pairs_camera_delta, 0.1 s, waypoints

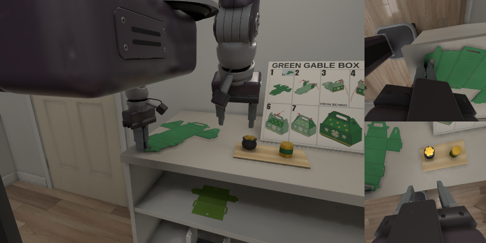R 132 -5 500, 18 71 68, 94 9 -34, 60. L -130 78 664, 3 95 30, 63 -25 73, 9. Base. Camera 290, -2 -95 -30

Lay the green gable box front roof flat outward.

R: position x=+1 y=+0 z=+0 rotation rx=+0.0 ry=+0.2 rz=+0.2 | L: position x=-53 y=-4 z=+19 rotation rx=+0.4 ry=+15.4 rz=+5.3 grip=-2 | base forward=+0 left=-1 turn_left=+0.1
